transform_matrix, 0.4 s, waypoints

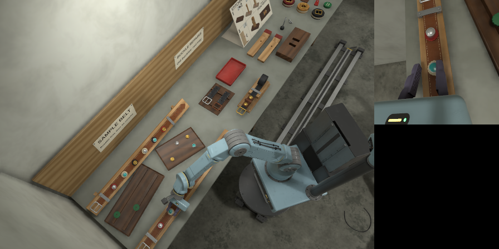R 729 53 55, 62 47 -63, 61 -79 0, 32. Base. Camera 639 283 1419, -9 -44 -89, -96 29 -5
matrix: 0.496 0.613 0.615 0.729 0.387 -0.790 0.475 0.053 0.777 0.003 -0.629 0.055; gripper: 0.032
base: 0.000 0.000 0.000

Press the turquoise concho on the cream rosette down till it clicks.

matrix: 0.497 0.613 0.614 0.721 0.388 -0.790 0.474 0.063 0.776 0.003 -0.630 0.053
